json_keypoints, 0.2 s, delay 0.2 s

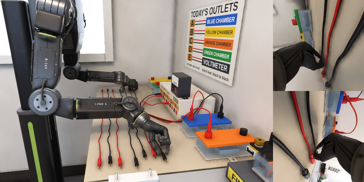R 411 -382 11, 2 -76 -65, 100 -1 4, 9, tips 12 25 105, 13 55 106, 5 37 62, -8 33 55, -18 33 50. L 410 372 10, 2 77 -64, -100 1 -3, 8, tips 12 -25 105, 13 -54 105, 5 -36 62, -8 -34 55, -18 -33 50. Base. Camera 234 -935 410, 15 94 -30, 99 -15 0
{"right": {"points": [408.1, -290.9, 88.6, 396.6, -382.1, 10.1, 425.0, -382.3, 11.3], "thumb": [11.6, 24.5, 104.6], "index": [12.9, 54.6, 105.8], "middle": [5.2, 36.7, 62.2], "ring": [-8.0, 33.3, 55.3], "little": [-18.3, 33.0, 50.0]}, "left": {"points": [407.2, 279.5, 86.9, 396.1, 371.9, 9.8, 424.3, 371.6, 10.6], "thumb": [11.9, -24.7, 104.9], "index": [12.8, -54.5, 105.2], "middle": [5.4, -36.4, 62.3], "ring": [-8.3, -33.7, 55.1], "little": [-18.0, -32.5, 50.2]}, "base": [0.0, 0.0, 0.000]}

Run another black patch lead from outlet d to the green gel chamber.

{"right": {"points": [407.5, -291.7, 89.0, 400.4, -383.0, 10.8, 420.3, -383.1, 11.7], "thumb": [13.0, 31.2, 103.7], "index": [13.5, 47.2, 104.8], "middle": [5.3, 36.2, 61.8], "ring": [-8.1, 34.0, 54.6], "little": [-18.0, 33.2, 50.0]}, "left": {"points": [408.1, 281.5, 86.5, 401.2, 373.8, 9.5, 421.2, 373.6, 10.1], "thumb": [12.9, -31.6, 103.9], "index": [13.4, -48.6, 105.3], "middle": [5.3, -36.5, 62.0], "ring": [-8.3, -33.6, 55.1], "little": [-17.8, -32.6, 49.9]}}
